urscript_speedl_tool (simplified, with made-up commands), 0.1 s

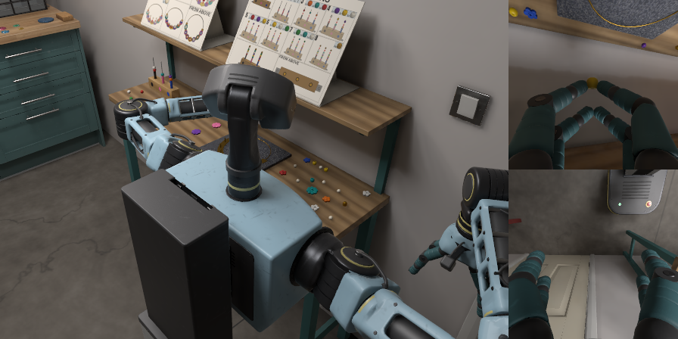R 370 635 528, -1 100 0, -69 0 72, 112, tips 19 -66 131, 19 66 131, -19 66 131, -19 -66 131. L 44 712 1327, 43 54 73, -86 0 50, 10, tips 19 12 131, 19 -14 132, -19 -7 130, -19 8 130. Base. Camera 1706, 0 58 81, 100 -1 0

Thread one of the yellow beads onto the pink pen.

right: speedl(in_tool([0.000, 0.003, -0.001, 0.00, 0.00, 0.00]), a=5)
right: rq_move(0)
right: set_thumb([0.000, 0.000, 0.000])
right: set_index([0.000, 0.000, 0.000])
right: set_middle([0.000, 0.000, 0.000])
right: set_ring([0.000, 0.000, 0.000])
left: speedl(in_tool([0.000, 0.000, 0.000, 0.00, 0.00, 0.00]), a=5)
left: rq_move(255)
left: set_thumb([0.000, 0.000, 0.000])
left: set_index([0.000, 0.000, 0.000])
left: set_middle([0.000, 0.000, 0.000])
left: set_ring([0.000, 0.000, 0.000])
set_base([0.003, 0.306, 0.02])
